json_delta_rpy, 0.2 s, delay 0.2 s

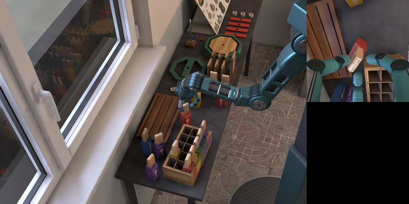R 403 312 161, 9 0 -100, -99 -7 -9, 35, tips 0 -25 152, 23 13 152, -22 13 152. Base. Camera -703 859 1527, 64 -23 -73, -42 -90 -9

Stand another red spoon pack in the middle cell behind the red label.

{"arm": {"position": {"x": -0.4, "y": -0.6, "z": 0.0}, "rotation": {"roll": -0.1, "pitch": 0.3, "yaw": 0.0}, "grip": 0.14, "thumb": {"thumb_x": 0.0, "thumb_y": 3.3, "thumb_z": 0.0}, "index": {"index_x": -2.6, "index_y": -1.5, "index_z": 0.0}, "middle": {"middle_x": 3.6, "middle_y": -1.5, "middle_z": 0.1}}}
